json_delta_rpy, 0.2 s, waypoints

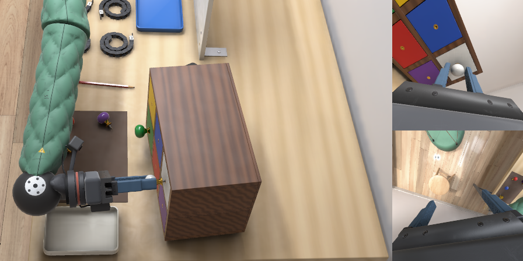R 541 47 399, 0 0 -100, 0 100 0, 110. L 985 463 166, 47 88 0, 57 -30 76, 36. Camera 1497 42 1222, -42 43 -80, 61 79 10

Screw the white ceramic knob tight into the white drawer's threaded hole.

{"right": {"position": {"x": 0.1, "y": 0.2, "z": 0.1}, "rotation": {"roll": 0.0, "pitch": -0.1, "yaw": 0.0}}, "left": {"position": {"x": 0.8, "y": 0.0, "z": -0.3}, "rotation": {"roll": -14.7, "pitch": -25.8, "yaw": 3.4}}}
